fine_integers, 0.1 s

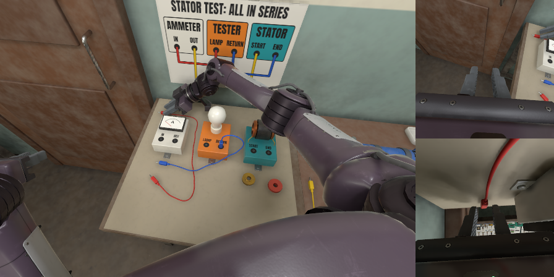R 701 -73 26, 28 74 -61, -93 36 1, 25. L 484 270 205, 74 -20 -64, -26 -97 1, 24. Base. Head -21 54. Camera 125 -26 597, 54 -21 -81, -36 -93 0
70094,-7327,2639,-13009,19146,6467,2536,48396,27028,20544,27215,-3528,12675,2377,0,0,0,-3691,9431

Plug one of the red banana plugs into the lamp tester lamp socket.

70397,-6852,1819,-12995,19138,6433,2536,48373,27016,20559,27212,-3533,12678,2377,-4,1,1,-3686,9429
